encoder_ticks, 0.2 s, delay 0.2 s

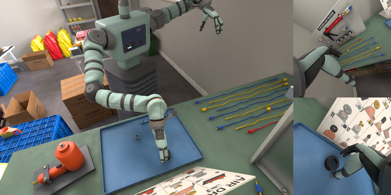R joints 52 44 -43 76 54 -95 105, 619 -319 44, 0 1 -100, 75 -66 0, 60, tips 13 3 105, 20 76 105, 5 76 105. L joints 93 85 -55 124 115 -102 94, 455 234 362, 0 0 -100, -100 0 0, 81, tips 13 10 103, 18 -89 104, 3 -90 105. Torso joints 252. Base. Camera 846 -544 609, -61 47 -64, 67 73 -10
2641,2549,1564,2915,2665,963,3248,60,13,3,105,20,76,105,5,76,105,3102,3017,1424,3458,3351,888,3122,81,13,10,103,18,-89,104,3,-90,105,252,0,0,2048

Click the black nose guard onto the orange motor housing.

2647,2505,1551,2850,2628,972,3285,61,12,3,104,20,76,106,6,77,105,3102,3017,1424,3459,3351,887,3123,81,13,10,103,18,-89,104,3,-90,105,252,0,0,2048
